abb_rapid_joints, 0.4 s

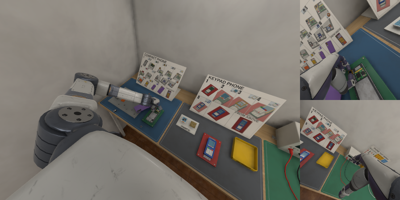R joints -9 77 45 125 -98 94 -155, 405 -425 1266, 0 0 -100, 100 0 0, 96, tips 15 -12 123, 21 106 124, 4 106 125, -13 107 122, -28 104 102. L joints 49 62 -87 104 22 -46 76, 506 311 867, -2 0 -100, -100 -6 2, 4, tips 17 -33 107, 18 -58 108, 6 -45 64, -10 -43 57, -22 -41 52. Torso joints 833. Head 39 50. Camera 110 48 1540, 50 40 -77, 62 -78 0
T_ROB_R: MoveAbsJ [-9.4,76.9,45.3,125.1,-98.4,93.6,-154.6], vmax, fine, tool0;
T_ROB_R: g_MoveTo 96.0;
T_ROB_R: Set_thumb [14.9,-12.0,123.1];
T_ROB_R: Set_index [21.1,105.6,124.2];
T_ROB_R: Set_middle [3.9,106.3,125.3];
T_ROB_R: Set_ring [-12.6,106.7,121.6];
T_ROB_R: Set_little [-28.1,104.4,102.2];
T_ROB_L: MoveAbsJ [49.0,62.3,-87.3,103.7,21.7,-45.9,75.5], vmax, fine, tool0;
T_ROB_L: g_MoveTo 3.5;
T_ROB_L: Set_thumb [16.9,-33.0,106.8];
T_ROB_L: Set_index [18.4,-58.5,108.3];
T_ROB_L: Set_middle [6.5,-44.6,64.4];
T_ROB_L: Set_ring [-9.8,-42.8,57.1];
T_ROB_L: Set_little [-21.9,-41.0,51.8];
Set_torso [832.6];
Set_head [38.5,50.0];

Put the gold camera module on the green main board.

T_ROB_R: MoveAbsJ [-9.4,77.0,45.2,125.1,-98.4,93.6,-154.6], vmax, fine, tool0;
T_ROB_L: MoveAbsJ [48.6,62.0,-87.2,103.2,21.3,-45.5,75.7], vmax, fine, tool0;
T_ROB_L: g_MoveTo 0.0;
T_ROB_L: Set_thumb [17.0,-36.9,104.7];
T_ROB_L: Set_index [19.2,-53.8,106.0];
T_ROB_L: Set_middle [6.5,-44.8,65.0];
T_ROB_L: Set_ring [-9.8,-42.9,57.1];
T_ROB_L: Set_little [-21.3,-40.3,52.3];
